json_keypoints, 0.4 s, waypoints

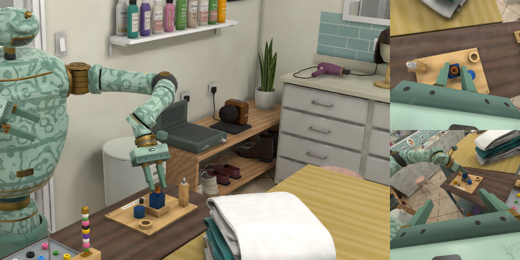R 399 -53 270, 38 82 -43, 88 -47 -12, 110. L 607 239 96, 58 -7 -81, -13 -99 0, 27. Camera 1917 -621 822, -75 57 -33, 59 80 4
{"right": {"points": [353.6, -151.2, 321.5, 342.2, -22.4, 278.0, 456.2, -82.9, 262.9]}, "left": {"points": [537.7, 248.4, 193.2, 604.3, 216.1, 95.8, 610.5, 262.8, 96.0]}}

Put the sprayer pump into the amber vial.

{"right": {"points": [353.4, -151.2, 321.5, 342.0, -22.3, 278.0, 456.0, -82.9, 263.0]}, "left": {"points": [540.1, 279.6, 223.1, 609.6, 255.9, 125.3, 609.7, 303.0, 125.3]}}
